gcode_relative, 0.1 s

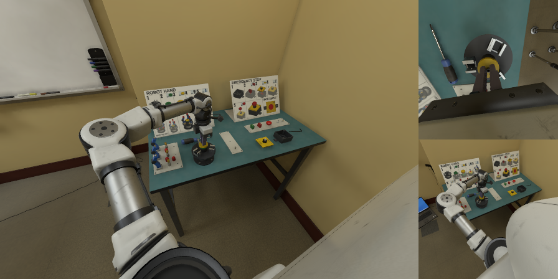R 746 -245 968, 0 1 -100, -100 0 0, 8. Base. Head -26 41. Camera 246 -37 1451, 68 -33 -65, -44 -90 0

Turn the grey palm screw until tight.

G91 G1 X0.0 Y0.0 Z0.0 A0.0 B0.0 C-1.9 S0.4
